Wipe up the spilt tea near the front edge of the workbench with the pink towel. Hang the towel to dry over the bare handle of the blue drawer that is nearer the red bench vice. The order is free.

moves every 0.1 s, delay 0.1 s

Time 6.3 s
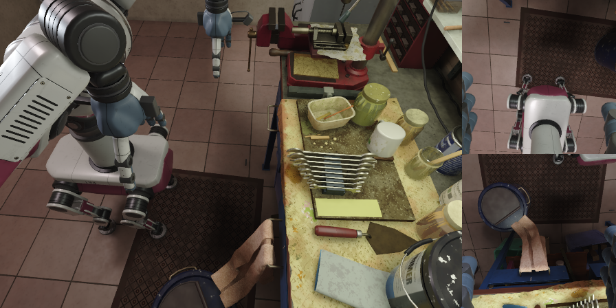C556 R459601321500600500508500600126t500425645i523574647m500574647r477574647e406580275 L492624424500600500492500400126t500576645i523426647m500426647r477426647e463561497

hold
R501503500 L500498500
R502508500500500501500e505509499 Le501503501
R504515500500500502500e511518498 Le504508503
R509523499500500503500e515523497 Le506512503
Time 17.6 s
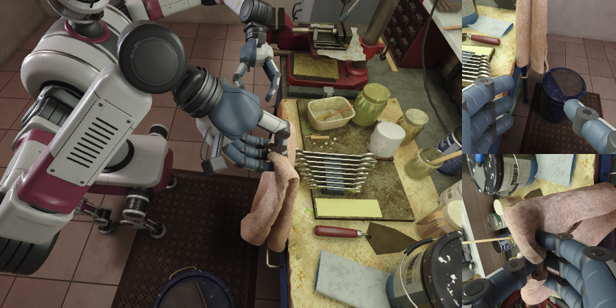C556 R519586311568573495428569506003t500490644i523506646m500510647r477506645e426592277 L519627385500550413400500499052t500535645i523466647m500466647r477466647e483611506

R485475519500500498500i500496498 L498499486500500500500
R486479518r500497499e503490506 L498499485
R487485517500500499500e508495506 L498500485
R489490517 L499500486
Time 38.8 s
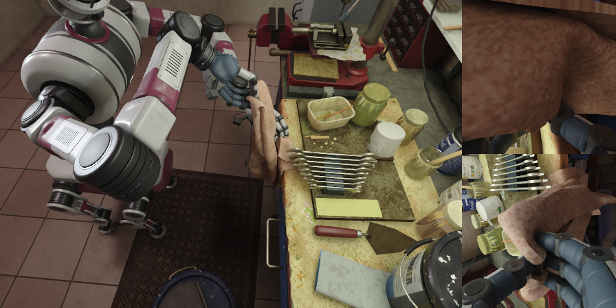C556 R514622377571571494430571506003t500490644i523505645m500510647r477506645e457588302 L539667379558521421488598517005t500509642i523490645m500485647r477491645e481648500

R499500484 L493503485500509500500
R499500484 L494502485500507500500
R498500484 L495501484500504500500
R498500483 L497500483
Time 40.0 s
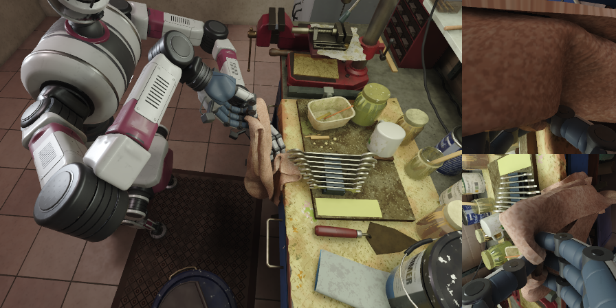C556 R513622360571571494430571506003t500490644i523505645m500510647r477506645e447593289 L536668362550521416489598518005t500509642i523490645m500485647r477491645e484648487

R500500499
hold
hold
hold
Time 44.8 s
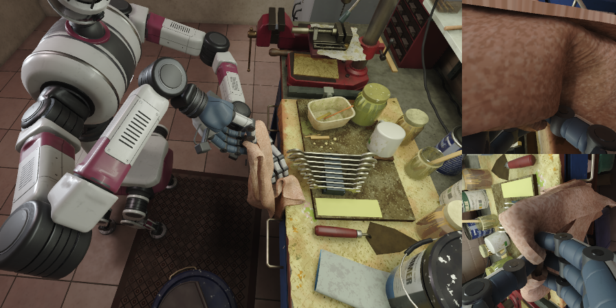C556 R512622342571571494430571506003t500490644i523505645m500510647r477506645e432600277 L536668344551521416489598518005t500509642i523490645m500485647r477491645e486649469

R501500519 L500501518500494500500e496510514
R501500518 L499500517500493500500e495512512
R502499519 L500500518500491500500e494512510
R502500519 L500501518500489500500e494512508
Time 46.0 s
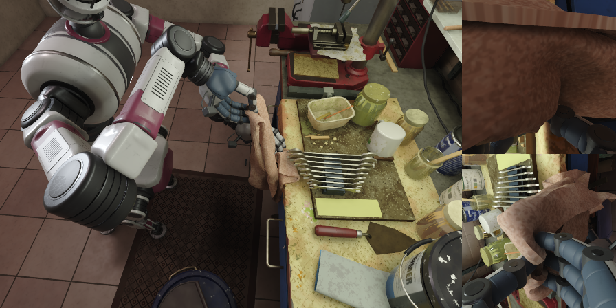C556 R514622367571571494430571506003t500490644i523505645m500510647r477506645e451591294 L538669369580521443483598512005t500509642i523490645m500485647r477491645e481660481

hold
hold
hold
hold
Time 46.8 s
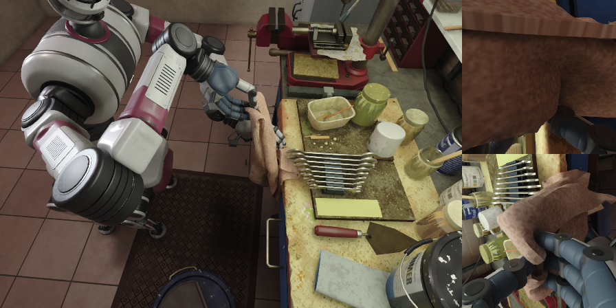C556 R514622368571571494430571506003t500490644i523505645m500510647r477506645e452591295 L538669370580521444483598512005t500509642i523490645m500485647r477491645e481660481

hold
hold
hold
hold
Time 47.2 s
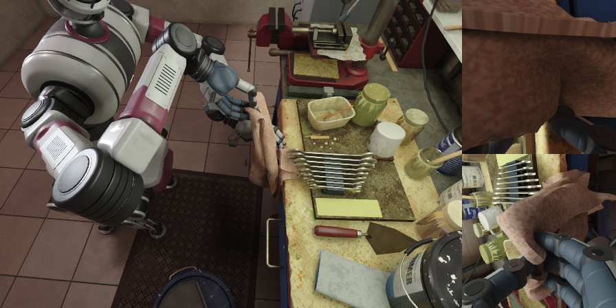C556 R514622368571571494430571506003t500490644i523505645m500510647r477506645e452591295 L538669370580521444483598512005t500509642i523490645m500485647r477491645e481660481

L500500500
hold
hold
hold
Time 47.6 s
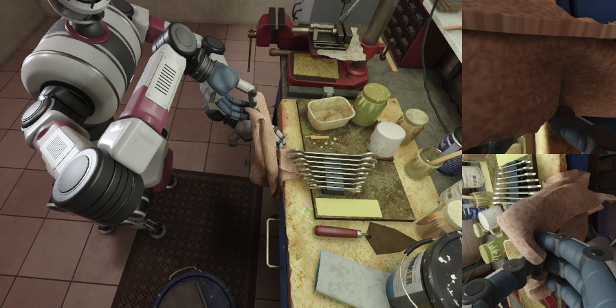C556 R514622368571571494430571506003t500490644i523505645m500510647r477506645e452591295 L538669370580521444483598512005t500509642i523490645m500485647r477491645e481660481

hold
hold
hold
hold
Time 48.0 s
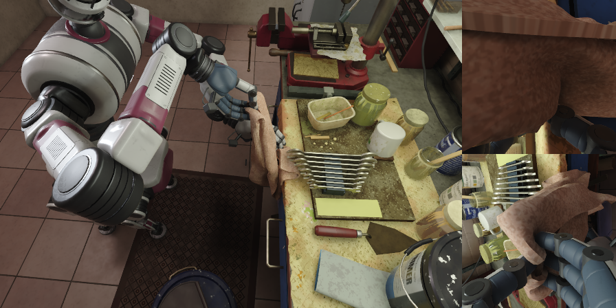C556 R514622368571571494430571506003t500490644i523505645m500510647r477506645e452591295 L538669370580521444483598512005t500509642i523490645m500485647r477491645e481660481

hold
hold
L501499500501499501500
R503500501 L504496501503499504500
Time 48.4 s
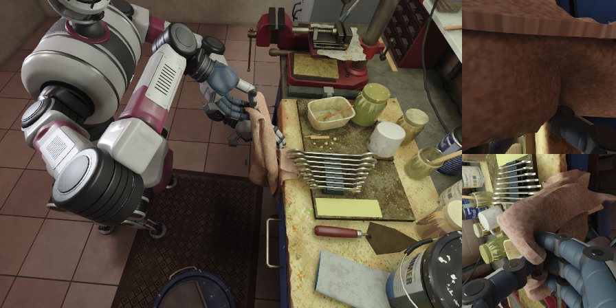C556 R514622368571571494430571506003t500490644i523505645m500510647r477506645e452591295 L538669370580522445482598512005t500509642i523490645m500485647r477491645e481660481

R506499502 L507493502505500507500e508483498
R508500503 L509493503506500508500e508481499
R509500504 L510494503506500508500
R511500504 L511497503505500507500
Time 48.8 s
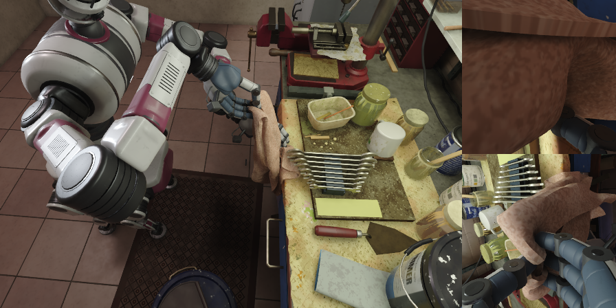C556 R516622369571571494430571506003t500490644i523505645m500510647r477506645e453591296 L541666370578532446474595519005t500509642i523490645m500486647r477491645e483654480

R511501503 L512498503504500506500
R507501502 L508500503503500504500
L504501501
hold
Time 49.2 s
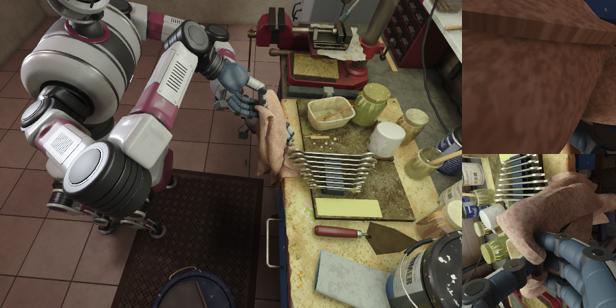C556 R520622370570571494429571506003t500490644i523505645m500510647r477506645e455591298 L544665371575541448467591523005t500508642i523490645m500486647r477491645e486648480

hold
hold
hold
hold
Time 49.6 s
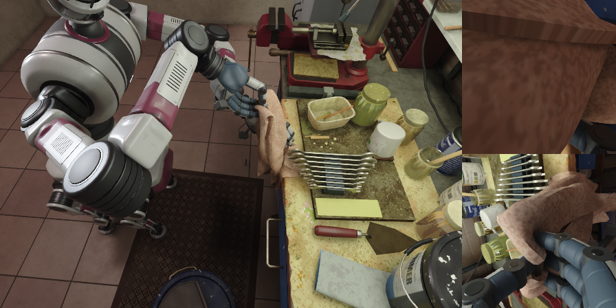C556 R520622370571571494430571506003t500490644i523505645m500510647r477506645e455591298 L544665371575541448467591523005t500508642i523490645m500486647r477491645e486647480

hold
hold
hold
hold
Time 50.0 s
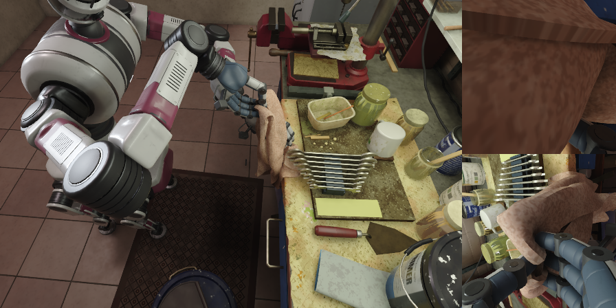C556 R520622370571571494430571506003t500490644i523505645m500510647r477506645e455591298 L544665371575541448467591523005t500508642i523490645m500486647r477491645e486647480

R503500505 L504501505501499501500
R506500509 L507500510502499503500
R508500512 L509500513502500503500
R509500511 L510500512503500504500
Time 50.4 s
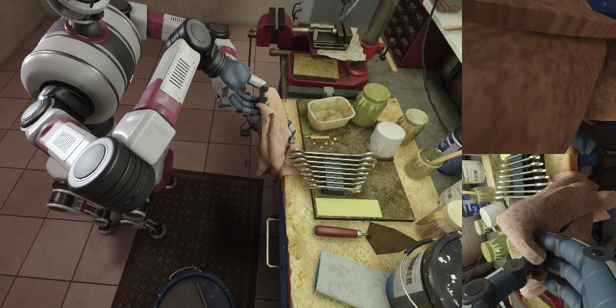C556 R521622372571571494430571506003t500490644i523505645m500510647r477506645e456590300 L545665374574543449464590524005t500508642i523490645m500486647r477491645e486646481

R509500511 L511500511504500504500
R509500509 L511499509503500504500e502492503
R506500506 L507500506502500503500
hold
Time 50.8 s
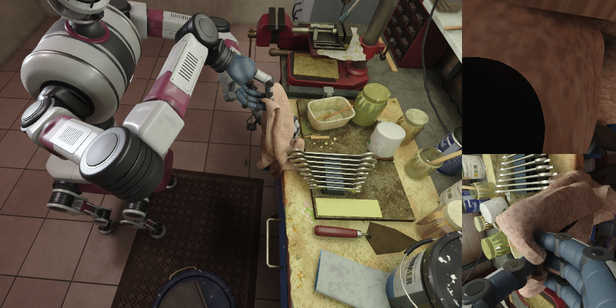C556 R525622376570571494429571506003t500490644i523505645m500510647r477506645e459590304 L549665378571549450459587528005t500509642i523490645m500486647r477491645e487642483

hold
hold
hold
hold
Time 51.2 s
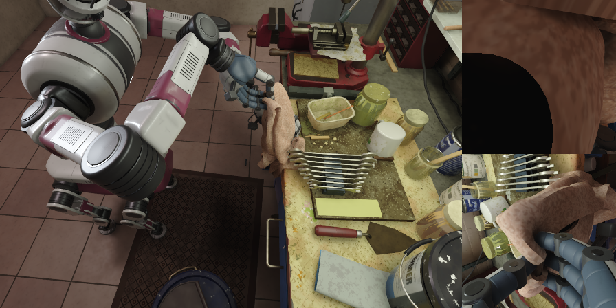C556 R525622377571571494430571506003t500490644i523505645m500510647r477506645e460590305 L549665378571550451459587529005t500509642i523490645m500486647r477491645e487641484

hold
hold
hold
R497500508 L497500509499504498500
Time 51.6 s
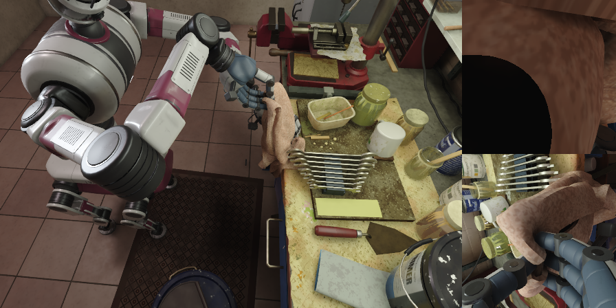C556 R525622377571571494430571506003t500490644i523505645m500510647r477506645e460590305 L549665378571550451459587529005t500509642i523490645m500486647r477491645e487641484

R493500516 L493500517497509496500
R490499520 L491501521496511495500
R489500517 L490501518495512495500
R489501513 L488502514494513495500e487509534
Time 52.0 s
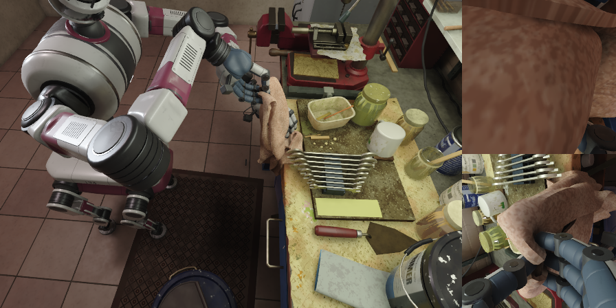C556 R522622383571571494430571506003t500490644i523505645m500510647r477506645e461588308 L546664384567544440467590530005t500508642i523490645m500486647r477491645e485642493

R488500512 L487502513493514494500e486510531
R488500510 L487502512492515493500e485507529
R488500509 L487501510492514493500i500502500e487503525
R492500506 L491501507495509496500e492501515
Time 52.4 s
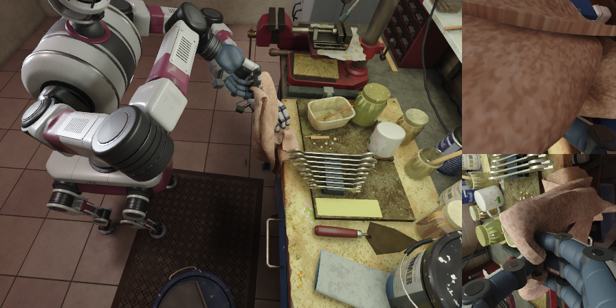C556 R517622387571570494430571506003t500490644i523505645m500510647r477506645e463586312 L541665389557531424481595525005t500508642i523490645m500485647r477491645e479645507

L497501503498504499500e497500506
Lt500495499r500501500
hold
Lm500507498
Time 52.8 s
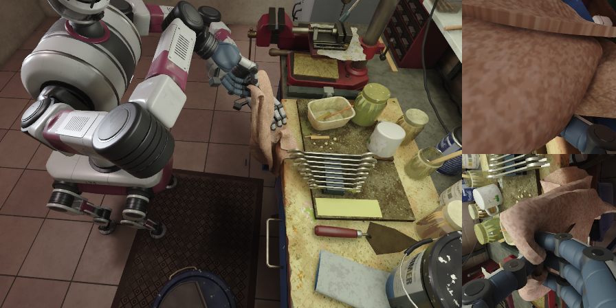C556 R515622389571571494430571506003t500490644i523505645m500510647r477506645e463585313 L539665391553528420485596523005t500508642i523490645m500485647r477491645e477646511

Li500503499r500501499
Lt500495498m500508497
Lr500501499
Lr500501500
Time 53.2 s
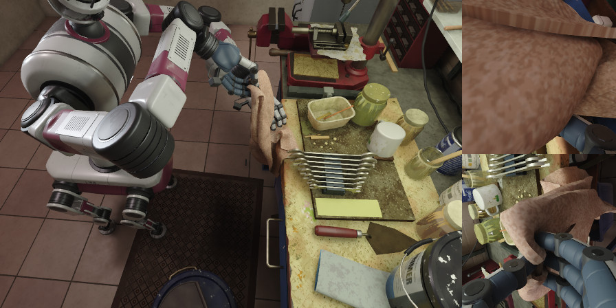C556 R515622388571571494430571506003t500490644i523505645m500510647r477506645e463585313 L539665391553528420485596523005t500508643i523491645m500485647r477492644e477646511

hold
hold
hold
Lm500509497
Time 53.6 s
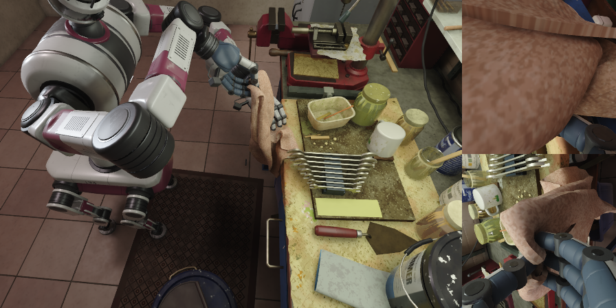C556 R515622388571571494430571506003t500490644i523505645m500510647r477506645e463585313 L539665391553528420485596523005t500508643i523491645m500485647r477493645e477646511

hold
hold
hold
hold
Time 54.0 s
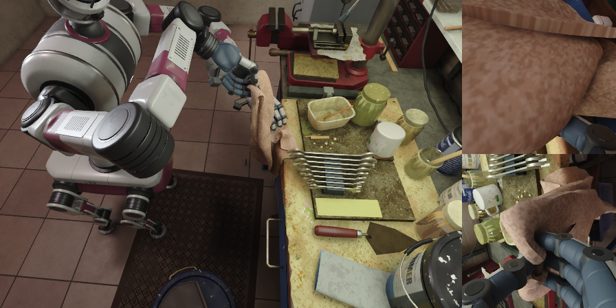C556 R515622388571571494430571506003t500490644i523505645m500510647r477506645e463585313 L539665391553528420485596523005t500508643i523491645m500485647r477493645e477646511

hold
hold
hold
R499495501 L497500502
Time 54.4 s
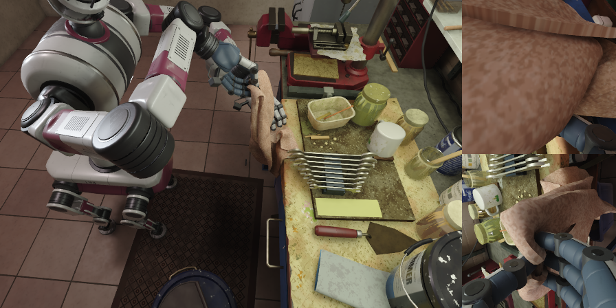C556 R515622388571571494430571506003t500490644i523505645m500510647r477506645e463585313 L539665391553528420485596523005t500508643i523491645m500485647r477493645e477646511

R497490501 L494500505m500508497
R497488502 L493499507t500498500i500501500m500507498r500499501
R497488502 L493500506t500505502i500497501m500502499r500494502
R498489502 L493501506t500509502i500494501m500499499r500492502
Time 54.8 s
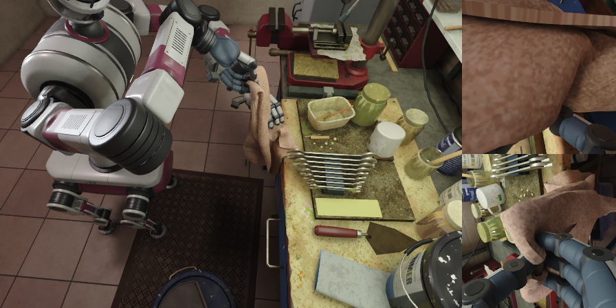C556 R514618389571571494430571506003t500490644i523505645m500510647r477506645e462583314 L536665393553528420485596523006t500509643i523490646m500485647r477491645e476646513

R497488502 L493500506t500509502
R497488502 L493498507t500512501i500492500m500496499r500493500
R497487503e500496504 L493497510499500501500t500507500i500496500m500497500r500496500
R499483508 L492492521497500505500t500506500i500495500m500495500r500494500
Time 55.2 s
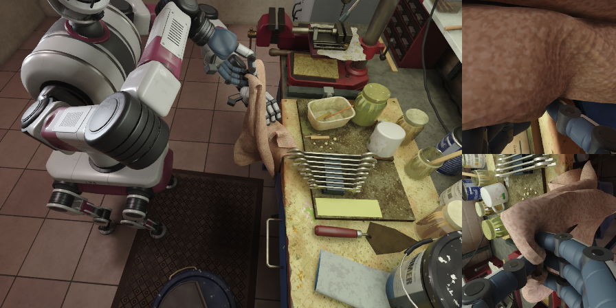C556 R513613390570571494430571506003t500490644i523505645m500510647r477506645e461581315 L533664396553528420484596523019t500520645i523482646m500483646r477483646e474646517

R501478513 L491485531495499509500i500496500
R500474516 L490478539494499511500t500504500i500495500m500495500r500495500
R500474517 L489478541494500513500t500504500i500496500m500496500r500496500e478464535
R502475517 L490478542493500514500t500504500i500496500m500496500r500496500
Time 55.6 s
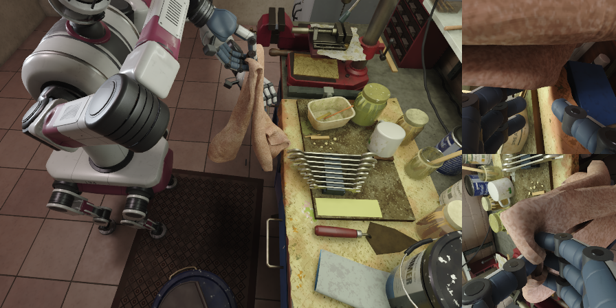C556 R513604395570571494430571506003t500490644i523505645m500510647r477506645e462577320 L530658409550529418472595516027t500523645i523478646m500478646r477479647e469639527

R502477517 L490479541493499513500t500504500i500496500m500496500r500496500
R501482513 L492483534494498511500t500504500i500496500m500496500r500496500
R501489510 L493487525496499509500
R502493508 L494491520497499508500e485469510
